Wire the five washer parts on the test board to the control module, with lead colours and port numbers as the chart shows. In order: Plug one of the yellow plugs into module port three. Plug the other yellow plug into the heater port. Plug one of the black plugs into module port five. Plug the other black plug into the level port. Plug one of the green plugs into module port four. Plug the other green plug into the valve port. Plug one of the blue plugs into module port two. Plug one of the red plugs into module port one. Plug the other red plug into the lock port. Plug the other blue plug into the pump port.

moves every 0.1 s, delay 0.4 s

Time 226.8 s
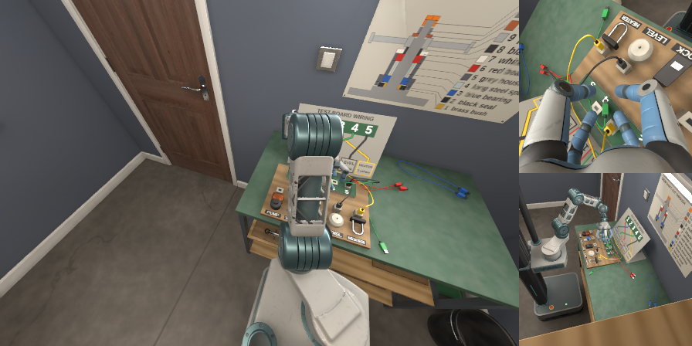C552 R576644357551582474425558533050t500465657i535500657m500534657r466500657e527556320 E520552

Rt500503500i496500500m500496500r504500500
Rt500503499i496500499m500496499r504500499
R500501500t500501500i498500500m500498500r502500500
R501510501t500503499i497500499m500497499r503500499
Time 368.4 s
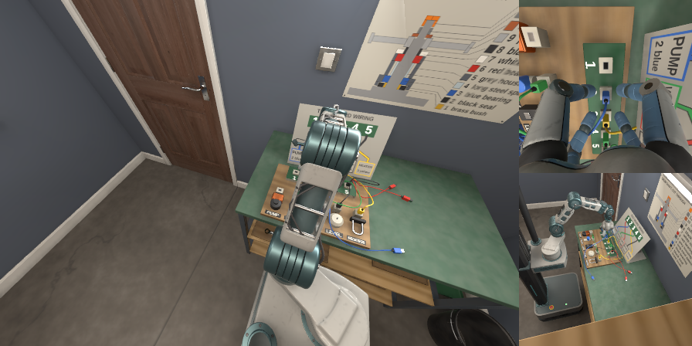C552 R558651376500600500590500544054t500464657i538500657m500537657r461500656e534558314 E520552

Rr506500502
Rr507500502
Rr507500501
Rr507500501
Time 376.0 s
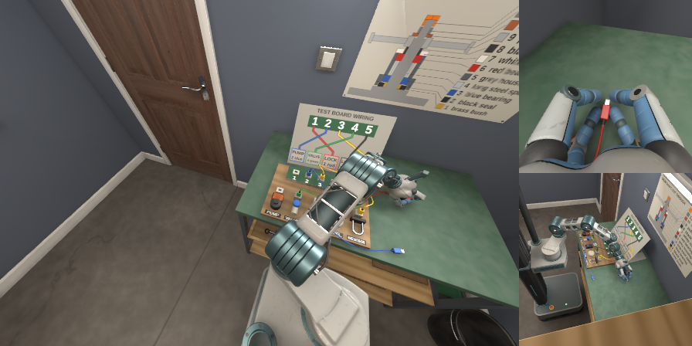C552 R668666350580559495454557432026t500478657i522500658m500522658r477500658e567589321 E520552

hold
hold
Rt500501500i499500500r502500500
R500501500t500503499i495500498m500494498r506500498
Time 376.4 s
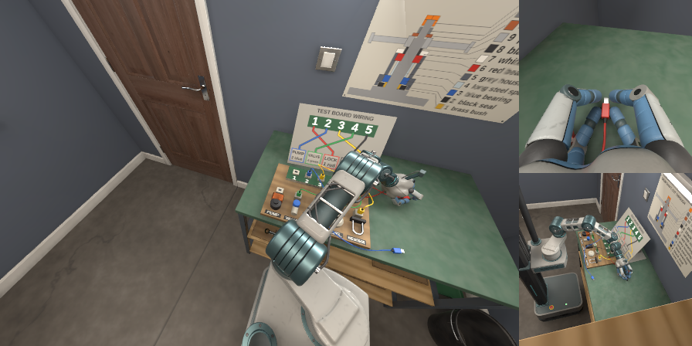C552 R667666351581558491451558435026t500478657i522500658m500522658r477500658e566591324 E520552

Rt500504498i493500497m500492497r508500497
Rt500504498i493500497
hold
hold
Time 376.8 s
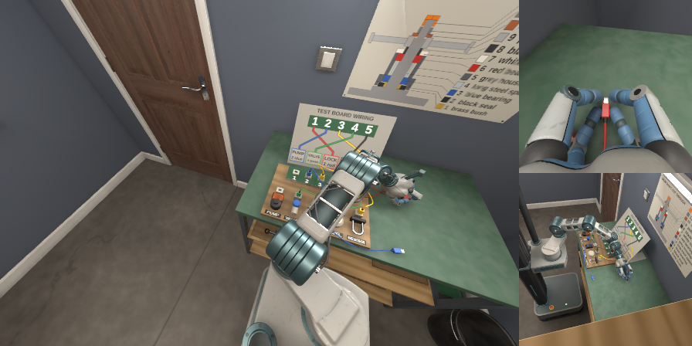C552 R667666351581558491451558435024t500479657i521500657m500522658r479500658e566591324 E520552

hold
hold
hold
hold
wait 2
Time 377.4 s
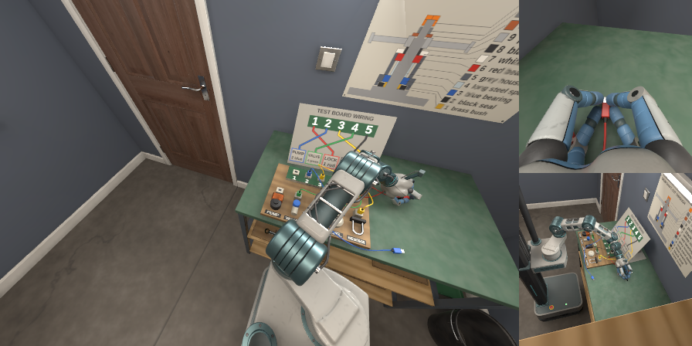C552 R667666350581558491451558435019t500482655i514500655m500521657r480500657e566591324 E520552

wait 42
R500498500
R500490500
R500481500
R500474500
R500474500
R500484500
R500494499
hold
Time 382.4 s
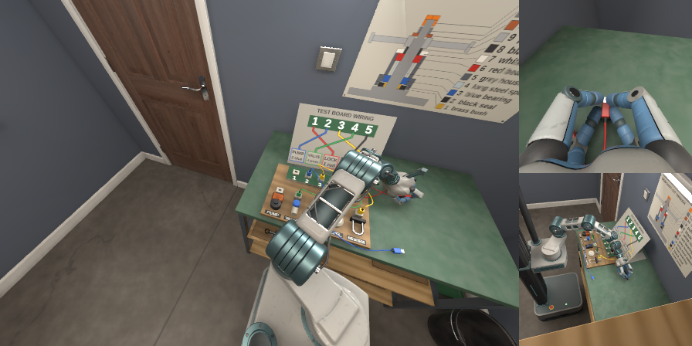C552 R667662351581558491451558435019t500482655i514500655m500521657r480500657e565589323 E520552

hold
hold
hold
R498493504500493500500
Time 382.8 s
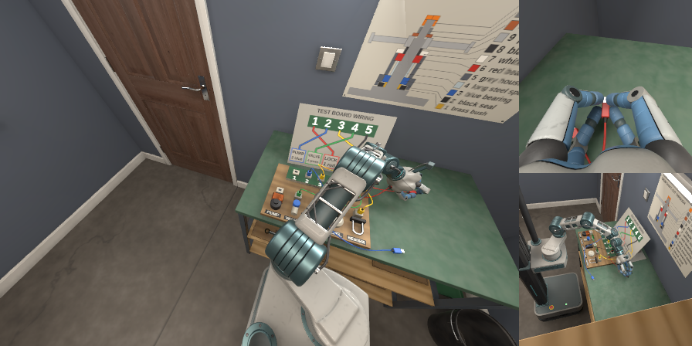C552 R667655350581558491451558435019t500482655i514500655m500521657r480500657e564585322 E520552

R495484507500485501500
R491477509500480503500
R488476511499476503500
R485477513499474503500
R482478514500473503500
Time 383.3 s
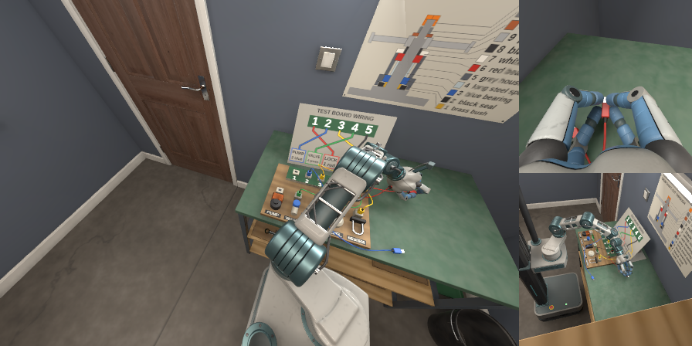C552 R666654351581558494453558433019t500482655i514500655m500521657r480500657e563583320 E520552

R480480514500473504500
R480482514499473503500e497487474
R478485514499473503500
R477486514499473502500
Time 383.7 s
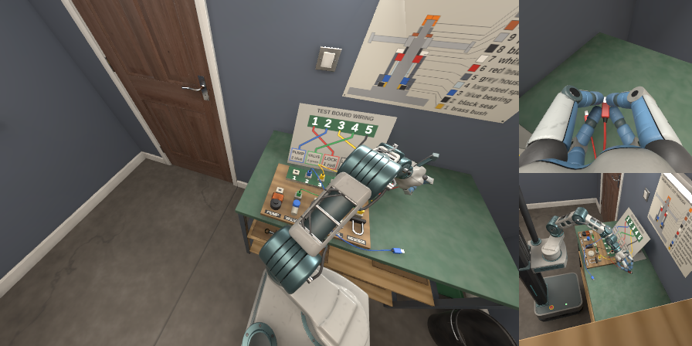C552 R661644356577561519476555420019t500482655i514500654m500520657r480500657e559572309 E520552

R476487514499473502500
R475489514499473502500
R473490514499472502500
R472491514499472502500
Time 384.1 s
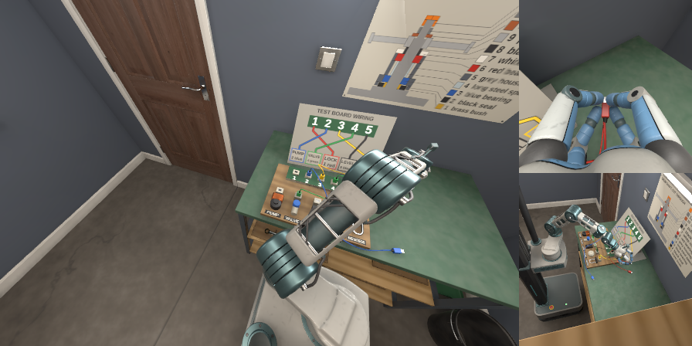C552 R652637363562564546506554416019t500482655i514500654m500520657r480500657e557565298 E520552

R468493514499473501500
R465495515500473501500
R463497515500472501500e515508503
R463499514500472501500e517512505
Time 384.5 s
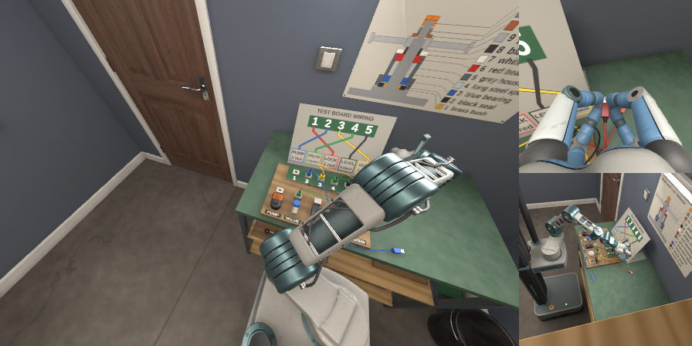C552 R640632370539566564537552423019t500483655i514500654m500520657r480500657e559563293 E520552

R461499514500473501500
R459500514500473501500
R456501513500472501500
R453502512501473501500
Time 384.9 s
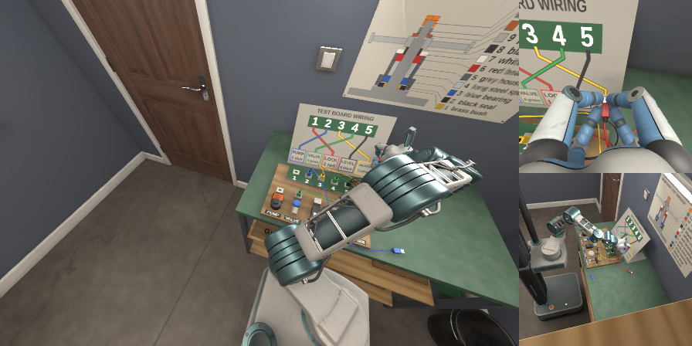C552 R625629376511567573564552443019t500483655i514500654m500520657r480500657e564564293 E520552

R450503511501475501500
R448504509501477501500e502509514
R448505507501478502500
R447506506501479502500e496500515
